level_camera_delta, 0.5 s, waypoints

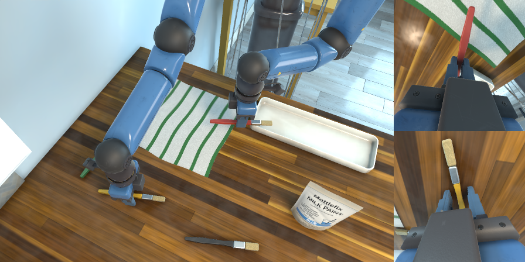R -173 783 303, 0 100 0, -14 0 -99, 34. L 140 729 516, 0 100 0, 3 0 100, 12. Base. Camera 797, 1 84 55, 100 -1 0

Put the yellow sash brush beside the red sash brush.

R500498500500500500466 L502500501500500500488 B500500500
